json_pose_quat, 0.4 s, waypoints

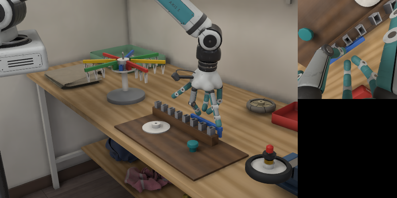R 629 -235 880, -3 12 -99, 97 23 0, 19, tips 0 -18 147, 113 -37 129, 10 14 146, -10 14 146, -113 -37 129. Base. Camera 73 -1281 1387, 31 88 -36, 94 -35 -5
{"arm": {"position": [0.629, -0.235, 0.880], "rotation": [0.048, -0.620, -0.782, -0.038], "gripper": 0.019, "thumb": [0.000, -0.018, 0.147], "index": [0.113, -0.037, 0.129], "middle": [0.010, 0.014, 0.146], "ring": [-0.010, 0.014, 0.146], "little": [-0.113, -0.037, 0.129]}, "base": [0.000, 0.000, 0.000]}

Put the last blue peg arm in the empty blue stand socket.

{"arm": {"position": [0.629, -0.235, 0.851]}}
